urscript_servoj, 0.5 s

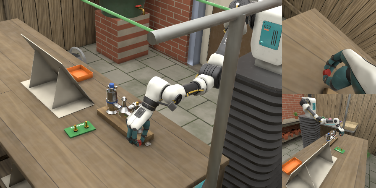R joints 43 -8 60 -12 -67 10, 665 -171 67, -1 0 -100, 99 -10 -1, 13, tips 15 33 124, 24 61 125, 6 61 125, -10 42 56, -22 42 51. Torso joints 400. Base. Camera 1471 617 949, -62 -60 -51, -71 71 2
servoj([0.7496, -0.1336, 1.0482, -0.2116, -1.1608, 0.1829])
rq_move(220)
set_thumb([0.015, 0.033, 0.124])
set_index([0.024, 0.061, 0.125])
set_middle([0.006, 0.061, 0.125])
set_ring([-0.010, 0.042, 0.056])
set_little([-0.022, 0.042, 0.051])
set_torso([0.400])
set_base([0.000, 0.000, 0.0000])

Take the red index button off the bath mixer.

servoj([0.7401, -0.1307, 0.8922, -0.2304, -0.9936, 0.2240])
rq_move(255)
set_thumb([0.015, 0.035, 0.123])
set_index([0.024, 0.060, 0.124])
set_middle([0.006, 0.060, 0.124])
set_little([-0.021, 0.041, 0.051])
set_base([0.000, 0.000, 0.0001])
